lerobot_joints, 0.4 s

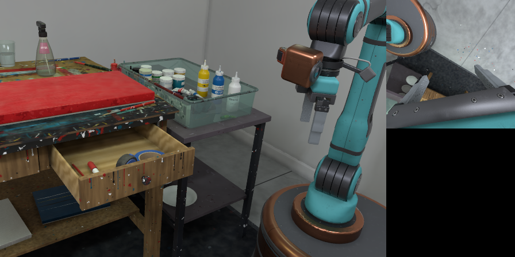R joints -61 -9 105 0 84 61, 300 450 321, 0 0 -100, 0 100 0, 110. Camera 476 1204 621, 9 -91 -41, -99 -14 8
{"j1.pos": -61.3, "j2.pos": -8.7, "j3.pos": 104.6, "j4.pos": 0.2, "j5.pos": 83.8, "j6.pos": 61.2, "grip.pos": 100}

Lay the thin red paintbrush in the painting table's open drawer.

{"j1.pos": -60.1, "j2.pos": -9.1, "j3.pos": 105.2, "j4.pos": -0.2, "j5.pos": 83.2, "j6.pos": 59.1, "grip.pos": 60}
